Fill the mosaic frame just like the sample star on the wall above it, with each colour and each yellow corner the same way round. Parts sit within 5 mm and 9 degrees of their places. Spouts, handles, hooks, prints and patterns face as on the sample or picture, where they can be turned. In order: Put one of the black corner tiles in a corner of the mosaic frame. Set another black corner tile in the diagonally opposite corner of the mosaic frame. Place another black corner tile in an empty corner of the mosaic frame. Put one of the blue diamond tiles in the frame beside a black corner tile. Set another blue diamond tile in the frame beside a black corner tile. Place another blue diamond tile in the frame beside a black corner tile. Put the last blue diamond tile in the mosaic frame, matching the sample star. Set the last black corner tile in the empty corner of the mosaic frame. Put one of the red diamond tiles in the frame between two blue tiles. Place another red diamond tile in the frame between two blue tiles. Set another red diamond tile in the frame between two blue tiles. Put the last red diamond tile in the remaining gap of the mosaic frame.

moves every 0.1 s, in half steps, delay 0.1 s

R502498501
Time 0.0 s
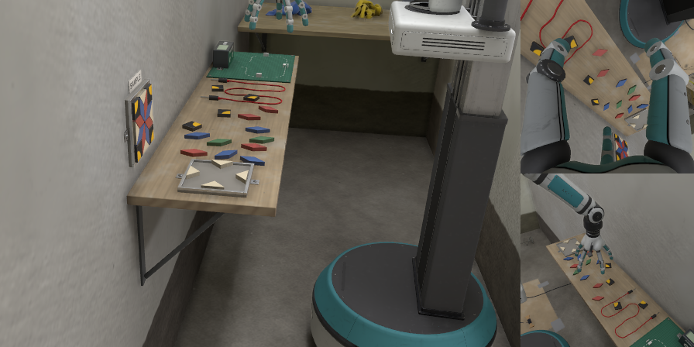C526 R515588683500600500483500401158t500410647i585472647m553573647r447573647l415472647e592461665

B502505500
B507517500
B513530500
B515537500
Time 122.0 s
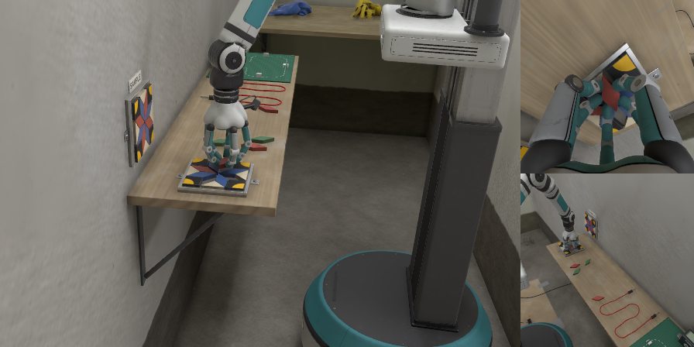C526 R485651579499600499482499402032t500477646i525493646m516521647r486519646l485495646e540506608

R502504501502500499500
R502504501
R502504501
hold
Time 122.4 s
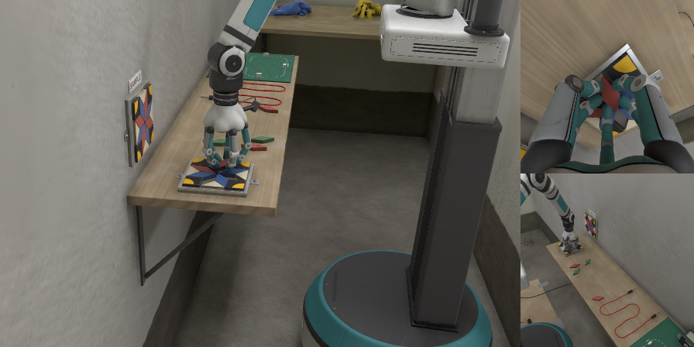C526 R485652579499600501482501402032t500477646i525493646m516521647r486519646l485495646e540507607

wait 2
Rt500498500i501500500m501501500r499501500l499500500
hold
Rt500498500i501499500m501501500l499500500
Rt500498500i501499500m501501500r500502500l499500500
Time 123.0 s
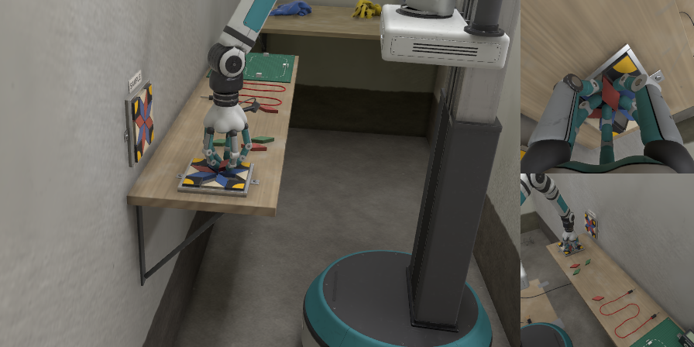C526 R485652579499600501483501402035t500475646i526492646m517522647r485520646l484495646e540508607

Rt500498500m500502500l499499500
Rt500498500i501499500r499501500
Rt500498500i501499500m501501500r499501500l499499500
Rt500498500i501499500m501501500l498500500
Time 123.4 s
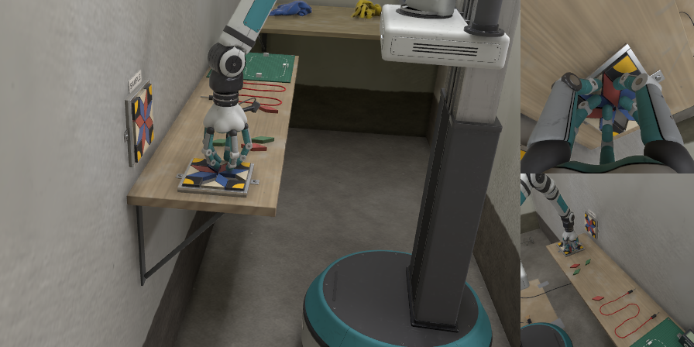C526 R485652579499600501483501402039t500472646i527491646m517524647r484521646l483494646e540508607

Rt500498500i501500500r499501500
Rt500498500i501500500m501501500r499501500
Rt500498500i501500500m501501500r499501500l499499500
Rt500498500i501500500m501501500r499501500l499499500
Rt500501500i499500500m499499500r499501501l491497500
R502492501i499500500
R503486503
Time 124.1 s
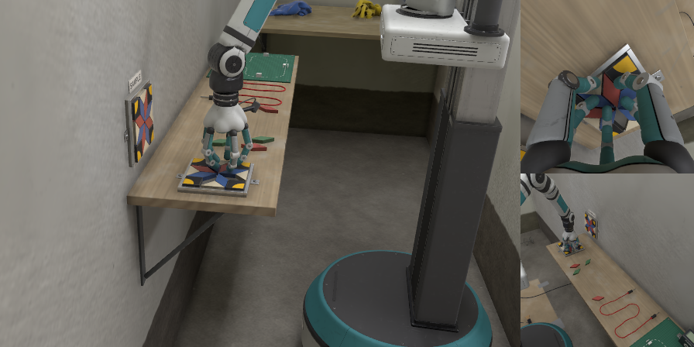C526 R485652579499600501483501402043t500470646i528491647m518525647r483523646l477492646e540508607

R508480514500506500500
R514480529500514500500
R525480553498528501500
R538484577498540501500
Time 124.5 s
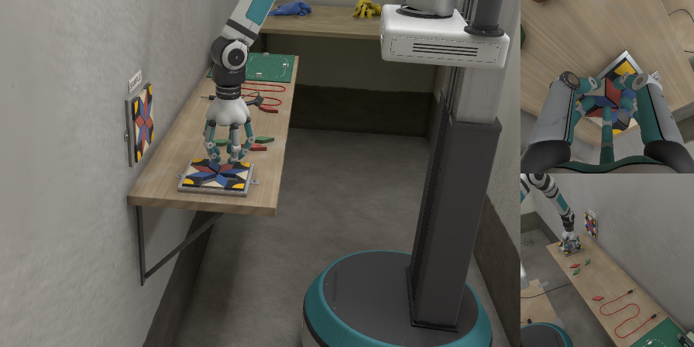C526 R487649583499600501475500403042t500471646i527491646m517524647r483523647l472491646e541504609

R548492597500550500500
R552500606499556498500
R549508601499554498500
R543512588500546500500
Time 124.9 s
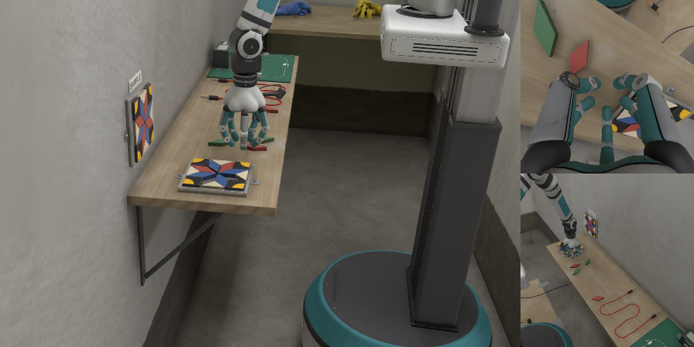C526 R497648604500600500441499419042t500471646i527491646m517524647r483523647l472491646e542495618

R532516562502532499500
R519514538502520499500
R509510518500510500500
R506506507
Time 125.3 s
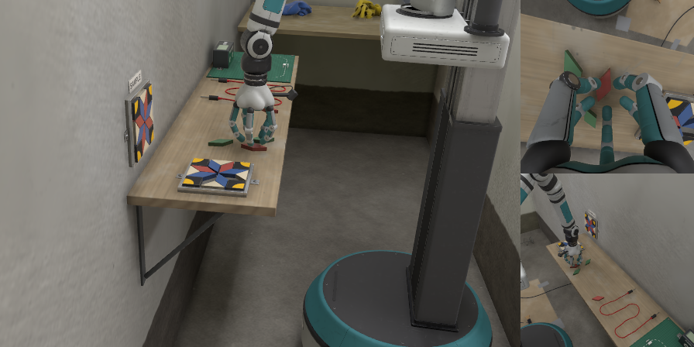C526 R502651616500600500425500434042t500471646i527491646m517524647r483523647l472491646e541494625

hold
R502500501
hold
hold
R502506501
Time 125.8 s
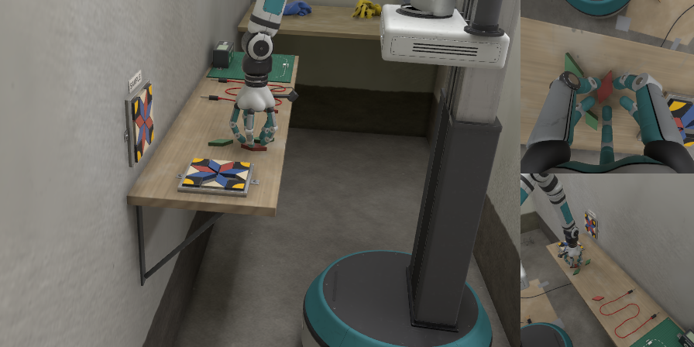C526 R503652616500600500424500435042t500471646i527491646m517524647r483523647l472491646e540495626

R502512499
R502516499
R501514502
R502512501
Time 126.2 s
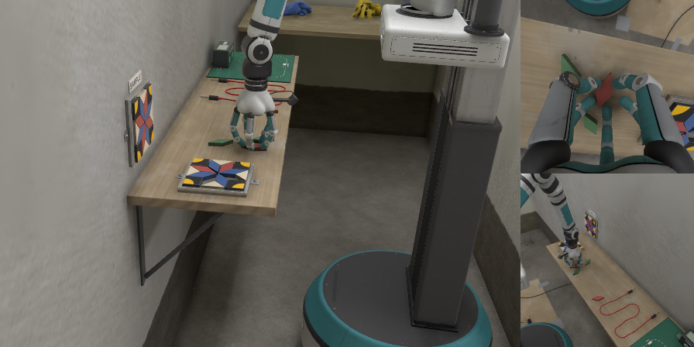C526 R503655616500600500424500434042t500471646i527491646m517524647r483523647l472491646e539497625

R502506501
R501502502
hold
hold
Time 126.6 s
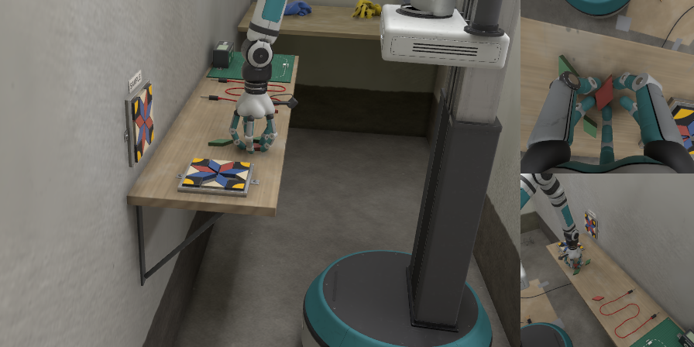C526 R503657616500600500424500434042t500471646i527491646m517524647r483523647l472491646e538499625

hold
Rt500502500i497501500m498497500r502497500l503501500
Rt500504500i496502500m497496500r503496500l504501500
Ri496502500m497496500r503496500
Rt500504500i495502500m497496500r504496500l504501500
Rt500499500i500499500m497496500r501500500l499500500
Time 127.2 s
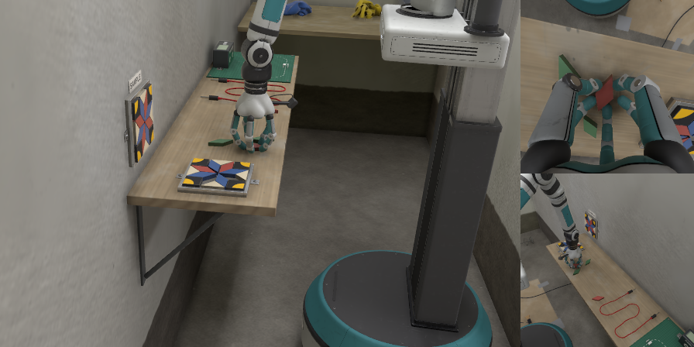C526 R502657616500600500424500434035t500474646i525493647m515520647r485521647l475492647e538499625

Rm496495500l499500500
Rm496495500r499500499
Rm496495500
Rm496495500
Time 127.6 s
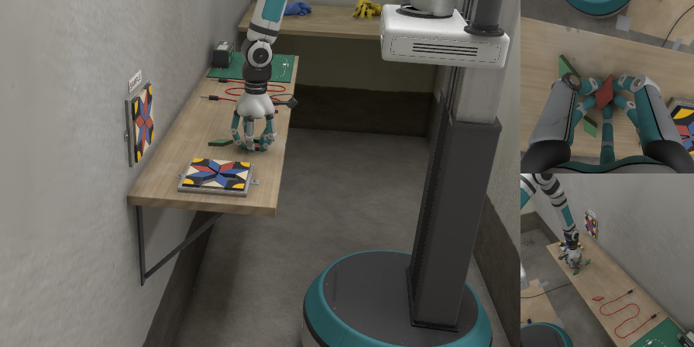C526 R503657616500600500424500434031t500473646i525492647m511515647r486521647l474491647e538499625

Rm496495499
Rt500502499i496501498m497496497r502497498l504501498
Rt500505498i493503497m496495495r504494497l507503497
Rm497495496
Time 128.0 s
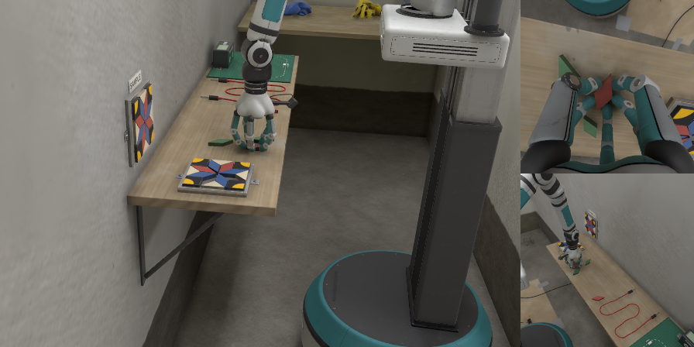C526 R503657616500600500424500434028t500472646i523492646m509512647r486519646l474491646e538499625

Ri496501499r502497499
Rt500504499i499499500m497496498r500498500l505502498
Rt500503499i500498500m497497498r499499500
Rr499498500
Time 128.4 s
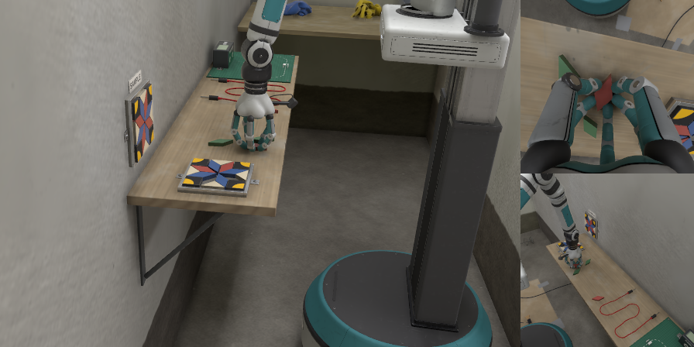C526 R503657616500600500424500434026t500473646i522494645m509512647r488518645l475491646e538499625

R502492501i499498500
R502482501i498498500
R500472494500502500500
R497464482500504500500
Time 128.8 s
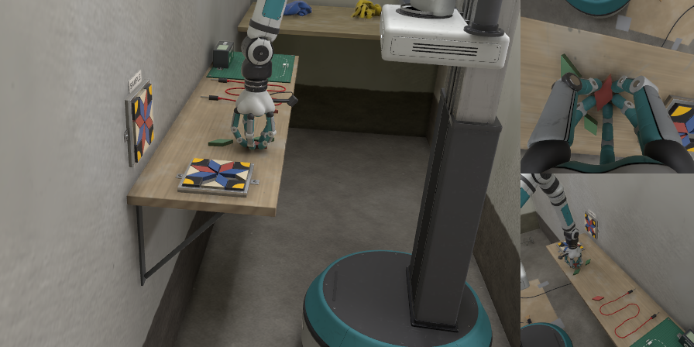C526 R502654616500600500424500435026t500473646i522493646m509512647r488518646l475491646e539497625

R493464460500506500500
R486470433500510500500
R479478408500514500500i498498499m498497498l505503498
R474486391500516500500
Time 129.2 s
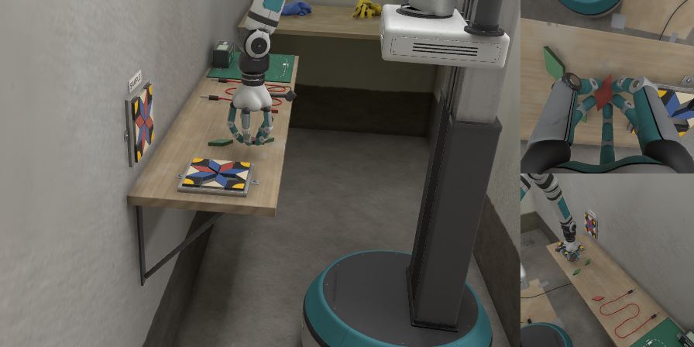C526 R500648605500600500420500439026t500473646i522493646m509512647r488518646l475491646e543494621

R472494383500516500500
R474500383498518501500t500504498r499497499
R473504389498516501500t500505498i497498499r500496499l506503498
R477508401498514501500m497496498
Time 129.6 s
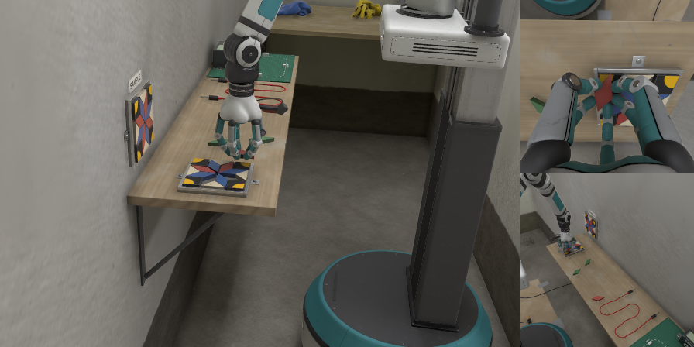C526 R493647579500600500413500450026t500473646i522493645m509512646r488518645l475492646e544499608

R483510424498512501500i498498500m498497499r499497499
R489510451498508501500t500503499i499498500m498498499l505503498
R495508474498504501500
R500504492t500504498
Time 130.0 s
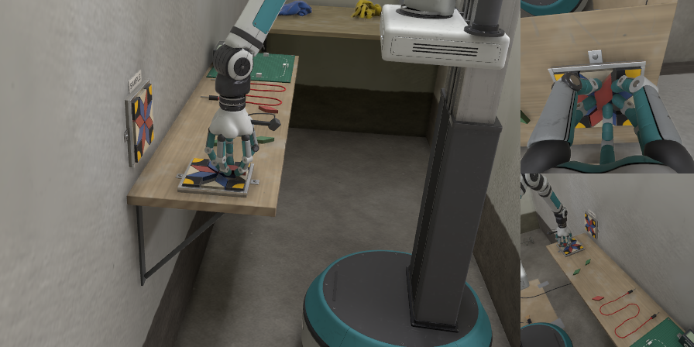C526 R489650564500600500410500457027t500473646i522493646m509513647r488518645l475492647e544507600

R502500499
hold
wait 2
R501498502
R501500502500502500500
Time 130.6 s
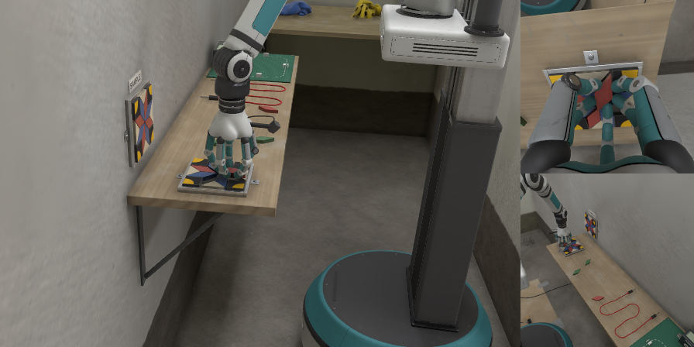C526 R489651564500600500410500457027t500473646i522493646m509513647r488518645l475492647e544509599

R502504501
R502504501
R502502501
R502502501
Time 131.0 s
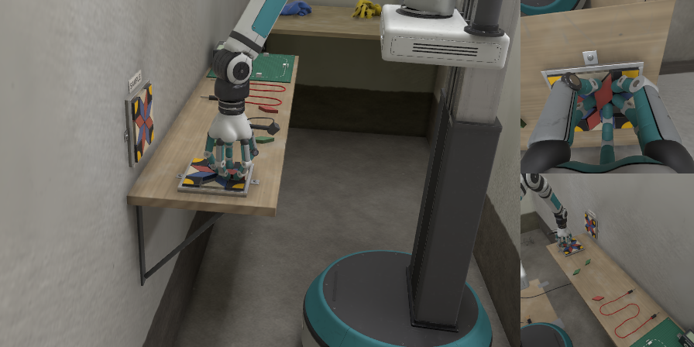C526 R489652564500600500409500458027t500473646i522493646m509513647r488518645l475492647e543510599

hold
hold
hold
Rt500498500i501500500m501501500r499501500l499500500
hold
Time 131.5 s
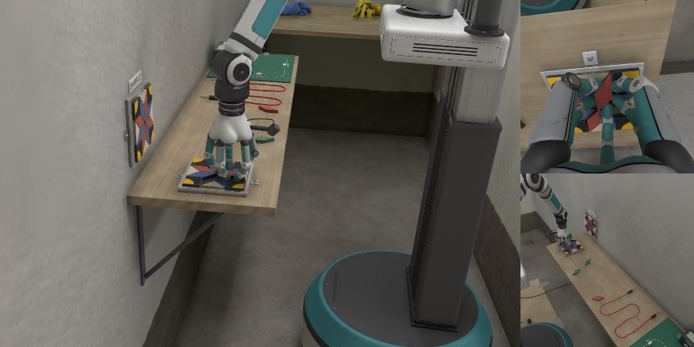C526 R489652564500600500409500458027t500473646i522493646m509513647r488518645l475492647e543510599

Ri501499500m501501500r499501500l499500500
Rt500498500i501499500m501501500r499501500l499500500
Rm501501500r499501500
Rt500498500i501500500m501501500r499501500
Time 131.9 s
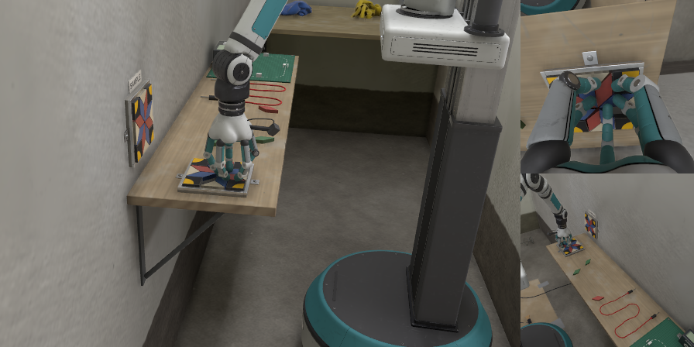C526 R489652564500600500409500458031t500470646i524492646m511514647r487520645l473491647e543510599

Rt500498500i501500500m501501500r499501500l499499500
Rt500498500i501500500m501501500r499501500
Rt500498500i501500500m501501500r499501500l499500500
Rt500497500i501499500m501501500r499501500l499500500
Ri501499500m501501500r499501500l499500500
Rt500497500i501499500m501501500r499501500l499500500
Rt500501501i503499501m505508500r498502502l501500500
R502492501t500504501r498502502l501500500
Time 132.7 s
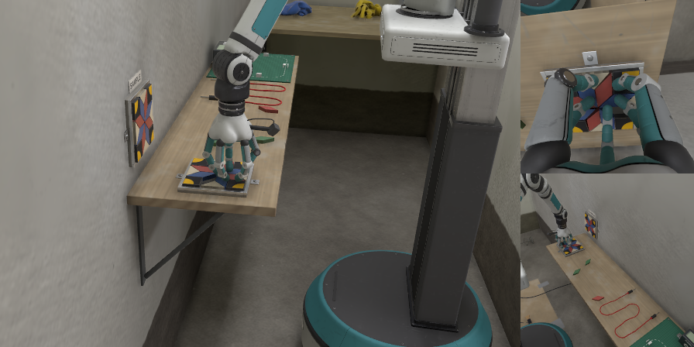C526 R489652564500600500409500458038t500465646i525491646m512516647r485522646l472491647e543510599

R501486504r498501501
R504480515t500502499i499501499m501501499r501499499l502501499
R509478531t500503500i500501500m501501500r500500499l500500499
R511480555t500502500l499500500
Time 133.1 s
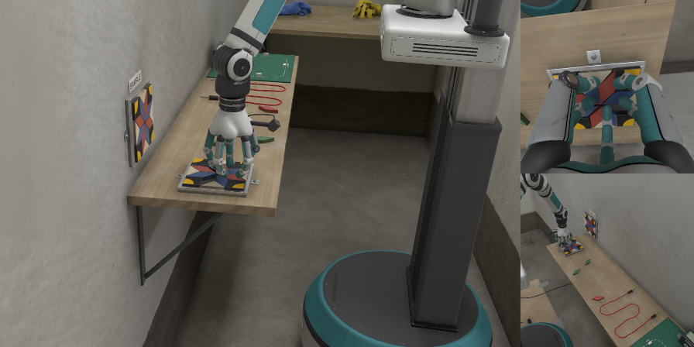C526 R489649566500600500409500458042t500469647i527491646m516522646r484523646l473491646e544508600

R516486581i501500500l499500500
R520490602
R521492614500502500500
R522496618
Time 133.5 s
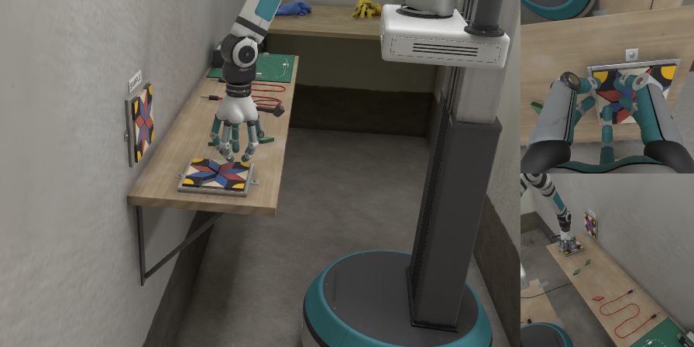C526 R493647584500600499409500458041t500471647i528491646m517523647r483523646l472491646e544500608

R522498618
R524498618
R522498618
R523498620
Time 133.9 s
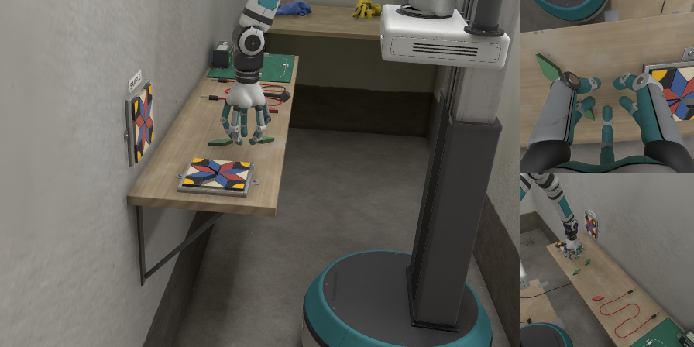C526 R498647609500600499409499459041t500471647i528491646m517523647r483523646l472491646e542494621

R523498620
R524498618502502499500
R522498616
R522498618
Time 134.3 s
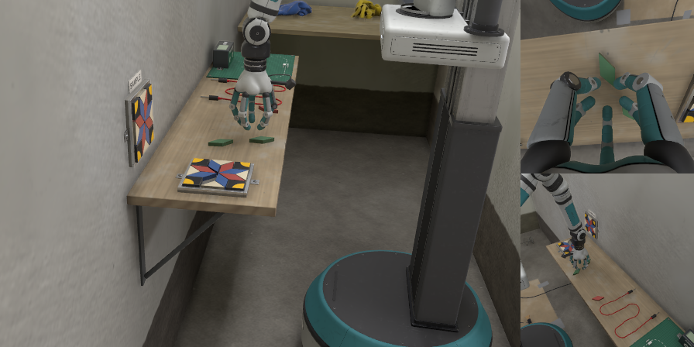C526 R502647635500600499409500459041t500471647i528491646m517523647r483523646l472491646e542490637

R522498618
R522498618
R522500618
R522502618
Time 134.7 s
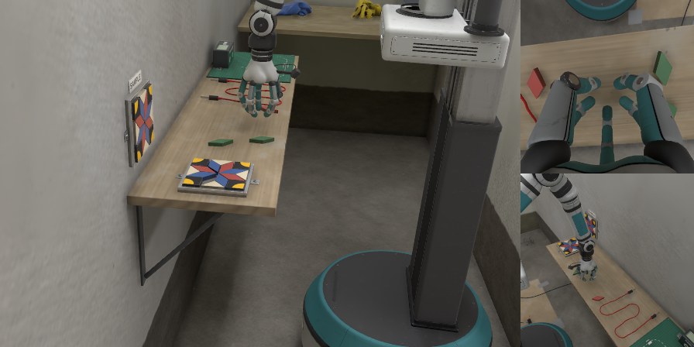C526 R507647661500600499409500459041t500471647i528491646m517523647r483523646l472491646e543489653

R522504616502502499500
R521508606
R519514590
R514516565
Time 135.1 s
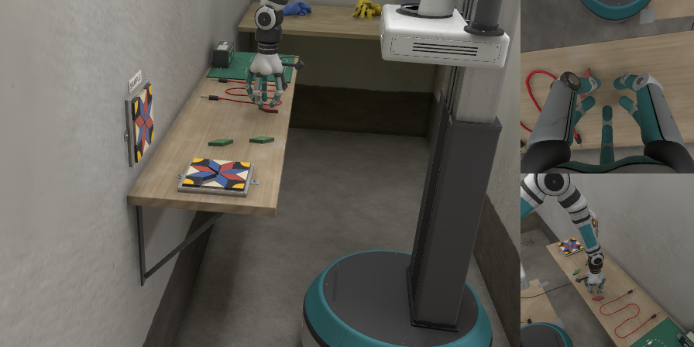C526 R512648684500600499408500460041t500471647i528491646m517523647r483523646l472491646e546491669

R509516539
R503512518
R501506504
hold
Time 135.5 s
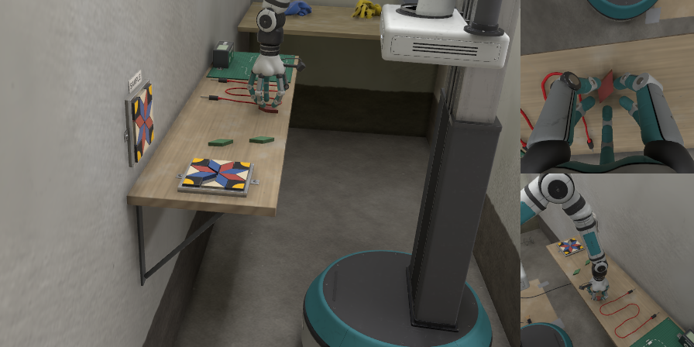C526 R513652692500600500408500460041t500471647i528491646m517523647r483523646l472491646e546494676

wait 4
R502500499
hold
hold
hold
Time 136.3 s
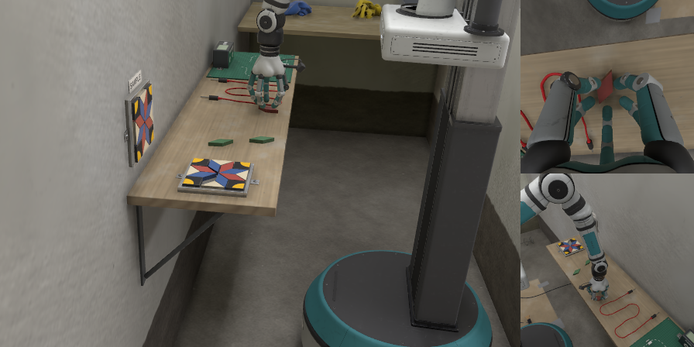C526 R513652692500600500408500460041t500471647i528491646m517523647r483523646l472491646e546494676

R502506499
R503514497501502502500
R504516499
R502514499
R502510499
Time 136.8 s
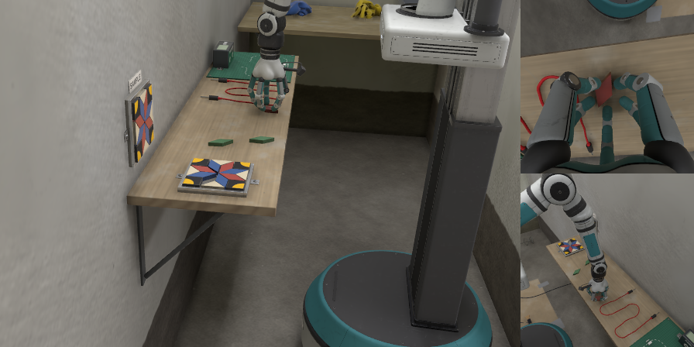C526 R513655691500600500408500461041t500471647i528491646m517523647r483523646l472491646e545496676

R502508499
hold
hold
hold
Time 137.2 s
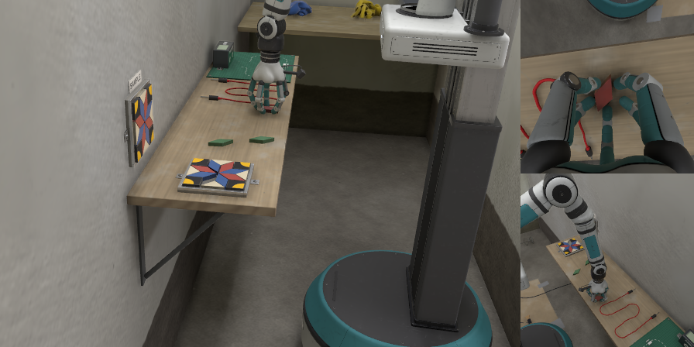C526 R513657691500600500408500461041t500471647i528491646m517523647r483523646l472491646e544498676

Rt500504500i497500500m498497500r501498500l502501500
Rt500506500i496501500m497496500r502497500l504501500
Rt500506500m497496500
Rt500506499i496501500m497496499r503497500l504501500
Rt500500499i500499500m497496500r499500500l499500500
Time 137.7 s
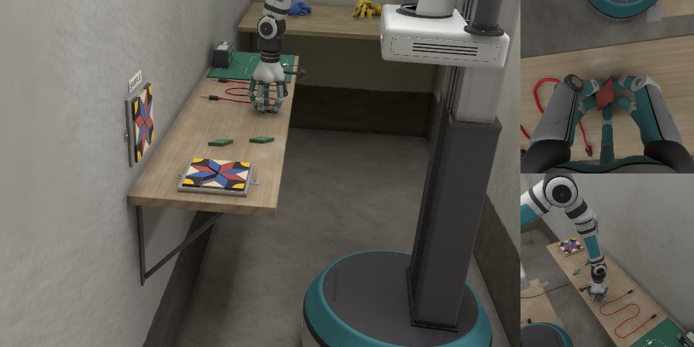C526 R513657691500600500408500461035t500475647i525492647m515520647r484522646l475492646e544498676

Ri501499500m497496500r499500500
hold
Rm497496500
Rm497496500
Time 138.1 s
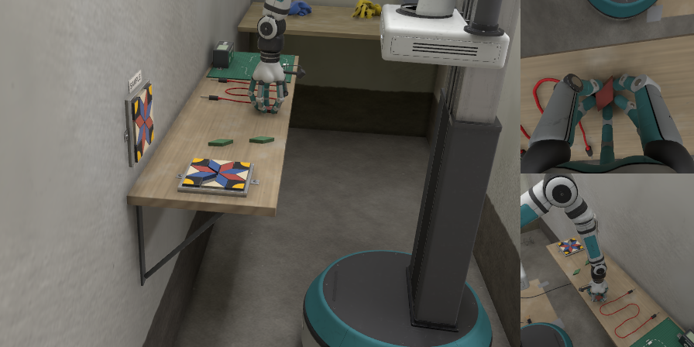C526 R513657691500600500408500461032t500475646i526492647m512516647r484522647l474492647e544498676

Rm497496500
hold
Rt500503499i495502498m497496497r503496498l505502498
hold
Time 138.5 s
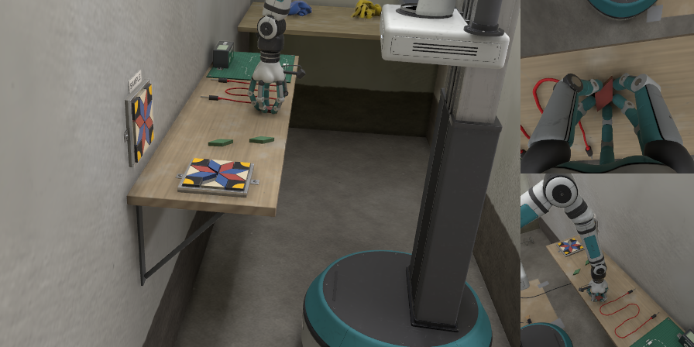C526 R513657691500600500408500461029t500475646i526492647m510513648r484522647l473491647e544498676

Rr503496498
Ri498500499r501497499
Ri499499500
Rt500503499l505502498
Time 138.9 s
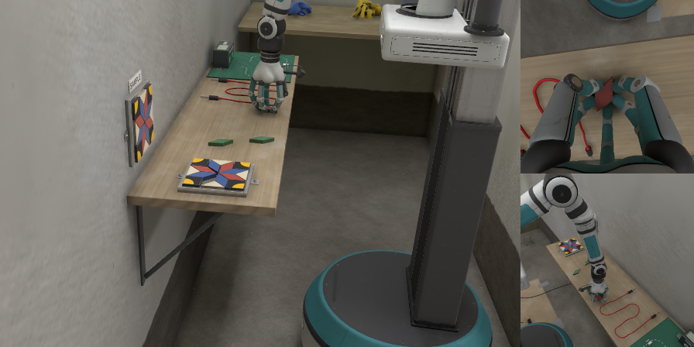C526 R513657691500600500408500461027t500475646i523494645m509513646r486520646l474491646e544498676

Ri499498500
hold
R502492501
R502482501
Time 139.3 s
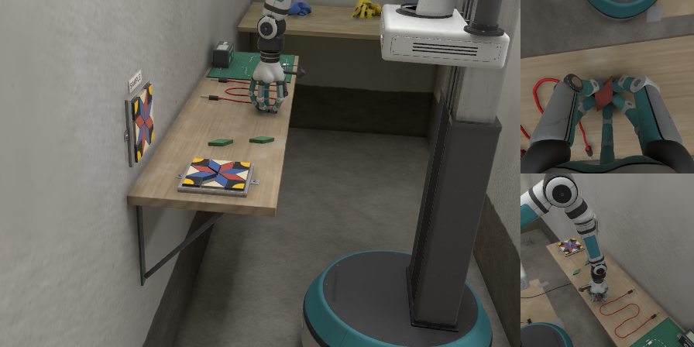C526 R513657691500600500408500461027t500475646i523493646m510512646r486520646l474491646e544498676

R500472494500502500500
R497466480500506500500
R490466457500514500500i498499499m497498498r499498499
R481470433498522501500
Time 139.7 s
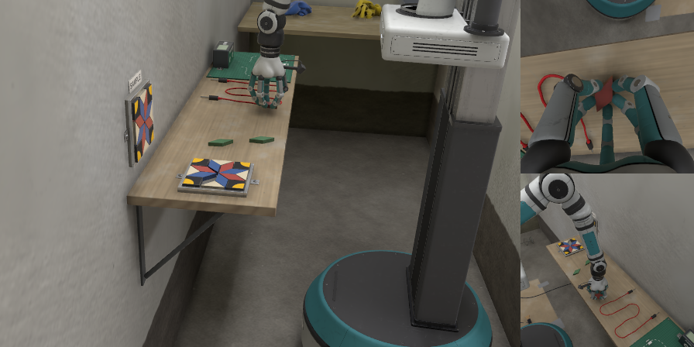C526 R513652690500600500407500463027t500475646i523493646m510512646r486520646l474491646e546494674

R474480407498530501500
R470488392500536500500t500504498r500497500l506502498
R469494382499538498500i497498499m497497498l506503497
R469496380498540501500t500505498r500496499l507503497
